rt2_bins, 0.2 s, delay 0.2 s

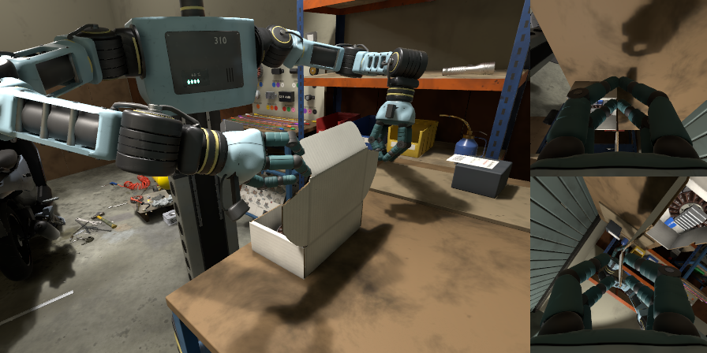R 521 -33 1094, 1 94 -35, -78 -22 -59, 18, tips 19 -18 131, 19 16 130, -19 18 131, -19 -14 130. L 442 319 1009, 7 -25 -97, 97 26 0, 0, tips 18 6 131, 19 -6 131, -19 -8 131, -19 5 131. Base. Camera 867 -290 1257, -80 47 -39, 53 85 -6

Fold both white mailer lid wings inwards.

0 134 111 119 88 139 116 210 128 128 128 128 129 128 128 128 128 128 128 128 128 128 128 128 128 128 255 128 128 128 128 128 128 128 128 128 128 128 128 128 128 128
